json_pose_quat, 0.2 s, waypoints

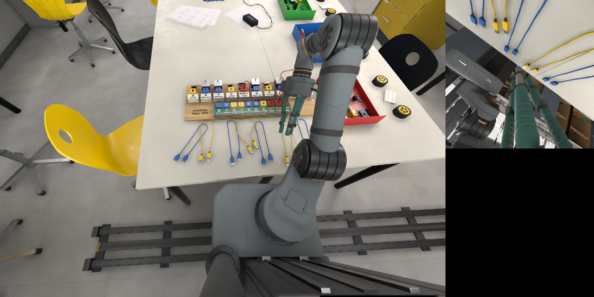R 382 -86 106, -70 15 -70, 69 -12 -72, 28. Base. Head 0 63. Camera 3 169 698, 45 0 -89, 0 -100 0
{"arm": {"position": [0.382, -0.086, 0.106], "rotation": [0.305, -0.710, -0.587, 0.241], "gripper": 0.028}, "base": [0.000, 0.000, 0.000], "head": [-0.001, 1.101]}

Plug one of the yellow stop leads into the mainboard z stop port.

{"arm": {"position": [0.365, -0.098, 0.078], "rotation": [0.327, -0.660, -0.609, 0.296]}}
